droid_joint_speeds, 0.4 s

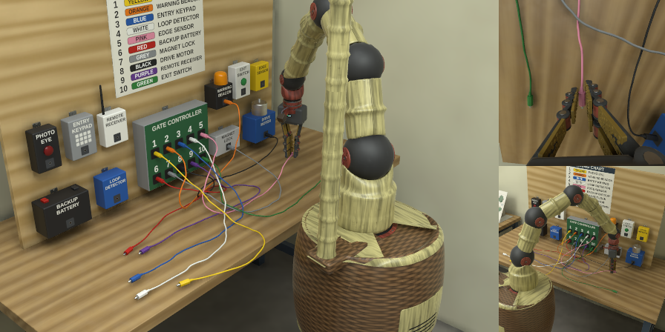R joints 23 22 32 84 -4 38 46, 591 -250 838, 3 -6 -100, 91 41 0, 12. Torso joints 163. Base. Camera -887 1087 1733, 71 -55 -43, -61 -79 0

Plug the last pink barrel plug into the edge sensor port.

[0.03, 0.07, -0.17, -0.20, 0.09, 0.26, -0.81, 1.00, 0.000, 0.000, 0.000, 0.000]
